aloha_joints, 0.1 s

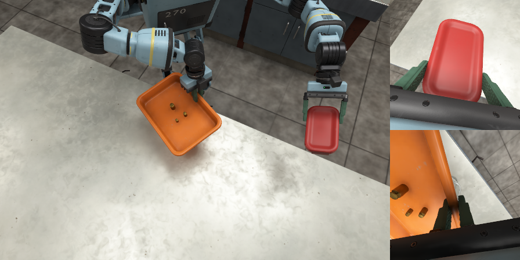R joints 132 26 -107 102 -87 73 59, 518 -89 152, 21 2 -98, -27 96 -4, 14. L joints 116 29 -79 54 77 -55 -16, 792 253 258, 70 -19 -68, -53 -78 -33, 97. Torso joints 436. Camera 1036 -293 1018, -40 15 -90, 33 95 1
[2.031, 0.514, -1.384, 0.943, 1.344, -0.960, -0.275, 0.88, 2.301, 0.453, -1.874, 1.784, -1.522, 1.283, 1.028, 0.13, 0.436]

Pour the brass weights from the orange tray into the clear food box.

[2.031, 0.515, -1.384, 0.944, 1.343, -0.960, -0.275, 0.79, 2.279, 0.359, -1.841, 1.739, -1.533, 1.269, 0.966, 0.00, 0.436]
